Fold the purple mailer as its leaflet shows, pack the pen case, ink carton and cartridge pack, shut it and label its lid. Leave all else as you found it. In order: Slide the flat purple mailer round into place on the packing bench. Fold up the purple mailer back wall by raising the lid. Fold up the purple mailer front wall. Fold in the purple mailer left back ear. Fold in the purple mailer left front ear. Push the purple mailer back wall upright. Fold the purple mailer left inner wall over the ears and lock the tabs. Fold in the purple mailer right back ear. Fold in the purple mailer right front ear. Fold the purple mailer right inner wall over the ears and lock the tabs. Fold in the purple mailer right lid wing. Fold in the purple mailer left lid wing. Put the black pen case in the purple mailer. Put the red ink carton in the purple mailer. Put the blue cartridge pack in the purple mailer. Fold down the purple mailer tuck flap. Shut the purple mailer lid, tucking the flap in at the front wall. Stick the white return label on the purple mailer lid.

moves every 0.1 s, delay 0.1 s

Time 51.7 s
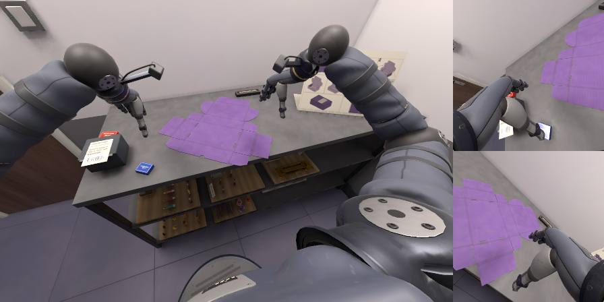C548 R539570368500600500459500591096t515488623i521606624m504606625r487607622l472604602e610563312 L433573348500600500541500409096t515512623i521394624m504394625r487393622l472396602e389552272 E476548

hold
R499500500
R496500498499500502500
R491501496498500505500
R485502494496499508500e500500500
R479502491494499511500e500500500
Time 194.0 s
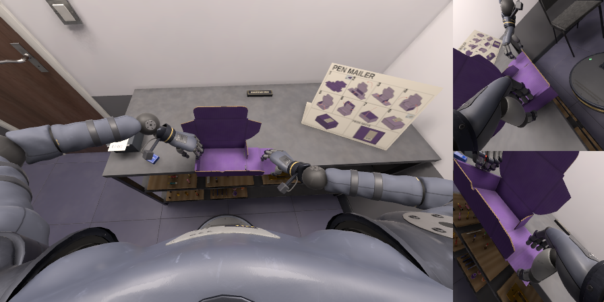C560 R547655318486597519455477586060t515510624i521584626m504584625r488584622l472587609e630575261 L462643327502600502400502506026t515474625i521432626m504433625r488432621l473431610e379566287 E497560

R501513454510513502500e496519480
R491514459509512502500t500497500i500503500m500503500r500503500l500502499
R481514468507510502500l501500500
R471513481505507502500t500497500i500502500m500503500r500503500l501501500
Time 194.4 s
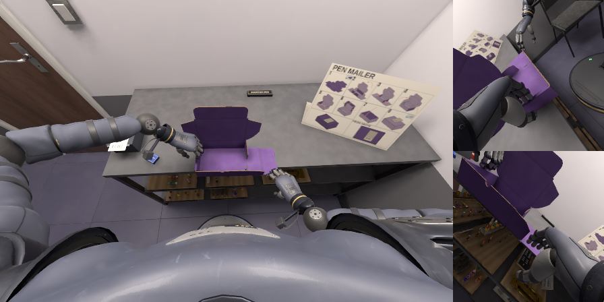C560 R548659298489593536472463588067t515506625i521588626m504588625r488588622l472590608e629582252 L462643327502600502400502506026t515474625i521432625m504433625r488432621l473431610e379566287 E497560

R463512493504505501500m500502500
R466508506502502500500m500501500r500501500l500501500
R479504517500499500500l499502500 Li500503500m499481506
R494501524499494499500t500503500i499499500m500499500r500498500l499500500e501496516
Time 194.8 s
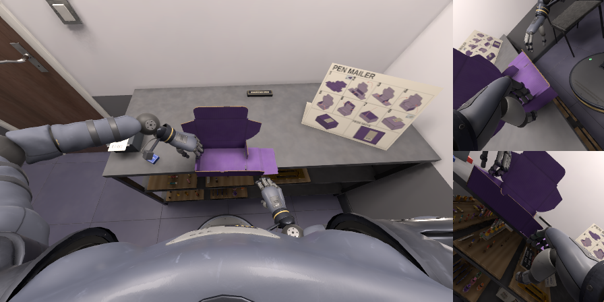C560 R535663294490590543480456588072t515503625i522590626m504591625r487591622l473591608e619599249 L462643327502600502400502506026t515474625i521432625m504433625r488432621l473431610e379566287 E497560

R504498525498487499500t501512500i499495500m500497500e512480519 Lm499481505
R508497524496483499500t500501500i499500500m500499500r500497500l500498500e518471517
R508496522496482499500t500511500i500494500m500496500e517471515 Li501503499
R506495523495483498500t501519498i500488499m500493499r500496500l499499500
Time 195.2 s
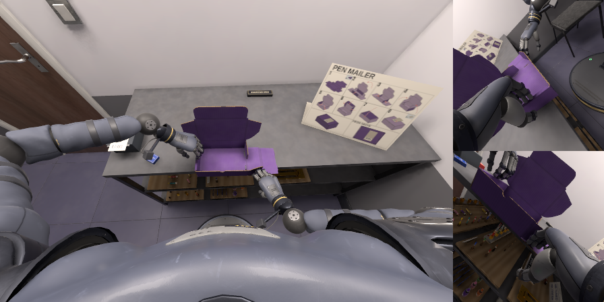C560 R534663303485591538465459584062t515510625i521587626m504587625r488589622l473588609e622593256 L462643327502600502400502506026t515474625i521432626m504433625r488432621l473431610e379566287 E497560

R503493525493484496500t502529495i500483499m500492499
R497490527492485495500t501518496m500493499r500495500l499499499
R490489526491486494500t499484501i500506500m500502501l499500499 Li500504499
R481490520492488494500t498479503i501508500m500503501r500496500l500497499
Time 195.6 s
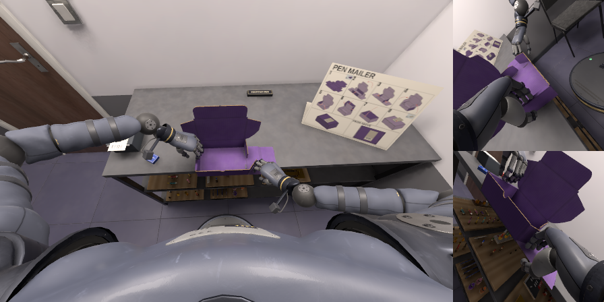C560 R536660313482595526444469576026t517534621i520572625m504577624r488585622l473583611e626583264 L462643327502600502400502506027t515474625i522432626m504432625r488432621l473431610e379566287 E497560

R472492511494492496500m500504501r500498500l499501498 Lm498481506
R468496500i501503500m500501500l499502498e483508526 Li499504499
R469499487499499499500i500503500l499503499
R477501485i500503501 Li499505499
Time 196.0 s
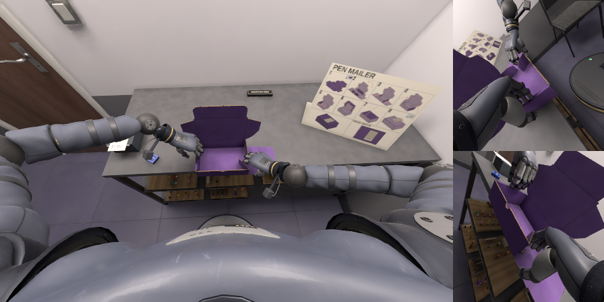C560 R525656317485598516433478571051t515514624i521579625m504581625r488581622l473582610e621582277 L462643327502600502400502506027t515474625i521432626m504433625r488432621l473431610e379566287 E497560

R489501491m500499500
R498501499
Ri500499500 Li500505498
R505501507i500498500
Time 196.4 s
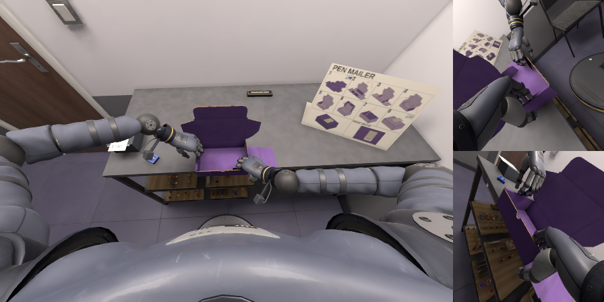C560 R519656312486598516433479571053t515513624i521583626m504580625r488581622l472583609e618587279 L462643327502600502400502506026t515474625i521432626m504433625r488432621l473431610e379566287 E497560

R514501514 Li500506498
R521501517m500501500
R524501512 Lm499482506
R522502505500501501500t500498500i500501499m500502500r500501500l500501500
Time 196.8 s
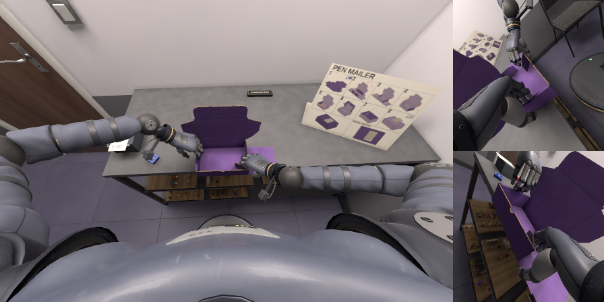C560 R525657317486598516433479571053t515513624i521581626m504580625r488581622l472583609e621583277 L462643327503600502400502506027t515474625i521432625m504433625r488432621l473431610e379566287 E497560

R519504498502503502500
R516507493504506503500t500497500i500503500m500503500r500503500l500503500 Li500507499
R514508490505508504500 Lm499481506
R510507491504506504500
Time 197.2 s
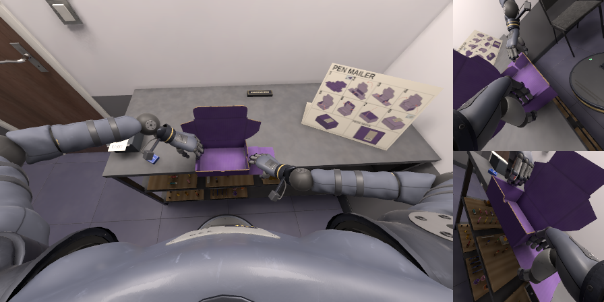C560 R533658316484597520437475573056t514511624i521582625m504582625r488582622l472585609e625581269 L462643327503600502400502506026t515474625i521432625m504433625r488432621l473431610e379566287 E497560

R504504496502503502500
hold
hold
hold
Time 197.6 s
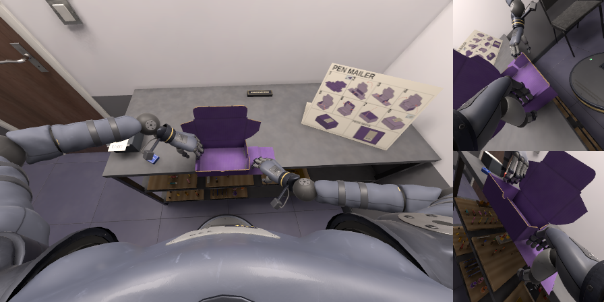C560 R536660313482595524442470576059t514510624i521584626m504584625r488584622l472587609e627582263 L462643327502600502400502506026t515474625i521432626m504433625r488432621l473431610e379566287 E497560

hold
R510492501497507498500t501497500i500502500m500502500r500502500l500502500
R521484499494513496500t501496500i500503500m500504500r500504500l500503500
R524484497492515496500t500496500i500503500r500504500 Li499507499
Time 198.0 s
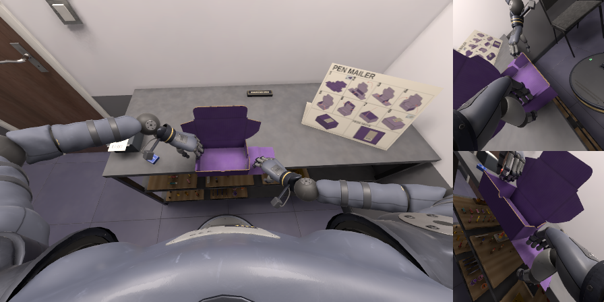C560 R539657313485596523447473580061t515509624i521585626m504585625r488585622l472588609e627581263 L462643327502600502400502506026t515474625i521432626m504433625r488432621l473431610e379566287 E497560

R522489496493516496500t500497500i500503500m500503500r500503500l500502499 Li499508498
R517499491499516498500t500495500i500505500m500504500r500504500l500504499e502498495
R511510485504515500500t500496500i500503500
R506519481507515501500t500494500i500506500m500506500r500506500l499507497
